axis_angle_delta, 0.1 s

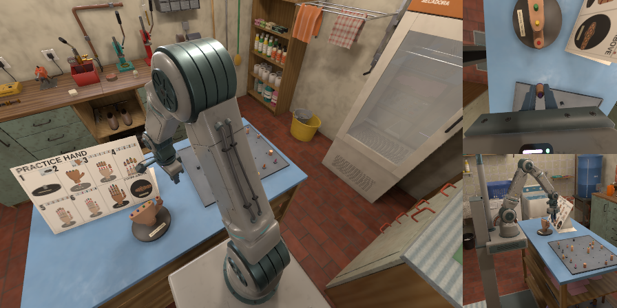R 467 89 172, 0 -1 -100, 96 28 0, 15. Base. Camera -9 110 776, 58 -35 -74, -51 -86 0

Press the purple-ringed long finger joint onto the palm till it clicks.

position: -1.7 6.8 1.1; rotation: 0.88 0.47 0.09 0.3; gripper: 0.0
